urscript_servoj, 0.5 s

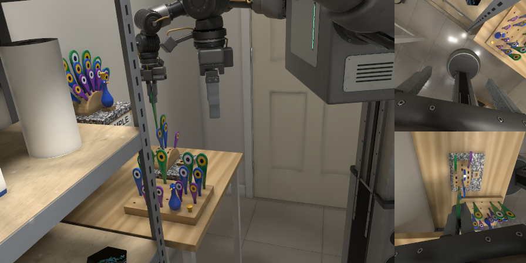R joints 98 47 -114 79 -69 16 41, 571 -410 296, 1 15 -99, -99 13 1, 5. L joints 120 22 -100 138 -70 19 -153, 361 139 440, 0 0 -100, 0 -100 0, 110. Torso joints 905. Base. Camera 382 836 663, 2 -93 -38, -100 1 -8
servoj([1.7162, 0.8236, -1.9849, 1.3861, -1.1962, 0.2712, 0.7155]) # right
rq_move(243) # right
servoj([2.0893, 0.3753, -1.7448, 2.4010, -1.2231, 0.3377, -2.6676]) # left
rq_move(0) # left
set_torso([0.905])
set_base([0.000, 0.000, 0.0000])

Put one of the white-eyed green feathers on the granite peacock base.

servoj([1.5401, 0.8237, -1.9457, 1.3117, -1.0656, 0.1714, 0.8758]) # right
rq_move(254) # right
